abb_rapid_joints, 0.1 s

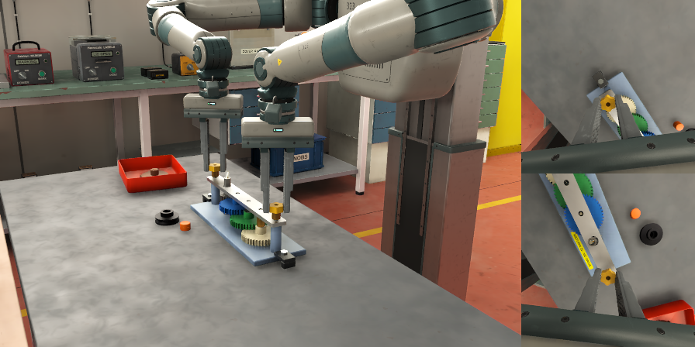R joints 87 30 -102 122 -100 80 -144, 475 -91 905, 0 0 -100, 85 -53 0, 27. L joints 95 44 -112 126 81 -73 148, 475 203 907, 0 0 -100, 90 -43 0, 27. Torso joints 741. Base. Camera 958 1065 1286, -44 -84 -30, -89 46 0
T_ROB_R: MoveAbsJ [87.3,29.5,-102.3,121.9,-99.6,79.8,-144.4], vmax, fine, tool0;
T_ROB_R: g_MoveTo 26.9;
T_ROB_L: MoveAbsJ [95.0,44.0,-112.5,126.5,81.0,-72.7,147.7], vmax, fine, tool0;
T_ROB_L: g_MoveTo 26.8;
Set_torso [741.2];
Set_base [0.0,0.0,0.0];

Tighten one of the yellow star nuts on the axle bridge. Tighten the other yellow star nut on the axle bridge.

T_ROB_R: MoveAbsJ [86.7,29.7,-101.2,121.9,-99.5,80.7,-121.1], vmax, fine, tool0;
T_ROB_R: g_MoveTo 0.0;
T_ROB_L: MoveAbsJ [96.2,43.8,-113.7,126.6,81.5,-71.8,124.3], vmax, fine, tool0;
T_ROB_L: g_MoveTo 0.0;
Set_torso [739.5];
Set_base [0.1,0.1,0.0];
